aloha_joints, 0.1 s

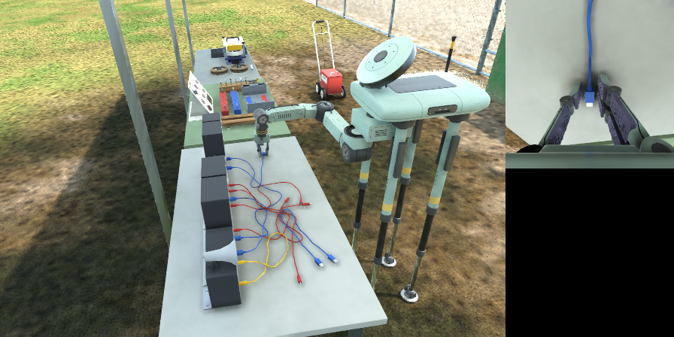R joints 87 100 -85 98 92 -97 114, 630 -346 841, -3 -15 -99, 98 -22 0, 26. Torso joints 571. Base. Camera 831 1345 1808, -7 -85 -53, -99 12 -7
[1.520, 1.737, -1.475, 1.717, 1.612, -1.699, 1.987, 0.22, 0.571, 0.000, 0.000, 0.000]

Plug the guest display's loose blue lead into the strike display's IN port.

[1.515, 1.736, -1.479, 1.711, 1.614, -1.703, 1.985, 0.00, 0.571, 0.000, 0.000, 0.000]
